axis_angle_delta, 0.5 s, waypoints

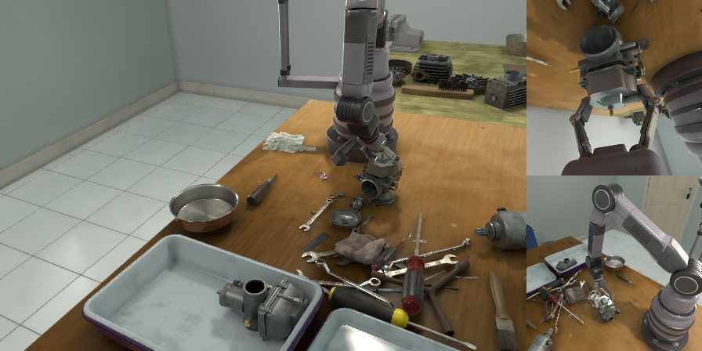R 277 65 107, -49 32 -81, -55 -83 0, 66. Camera 1263 57 628, -83 -24 -50, -25 97 -5

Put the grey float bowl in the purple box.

position: 1.4 -1.3 4.9; rotation: -0.01 -0.02 -1.00 5.6; gripper: 5.2
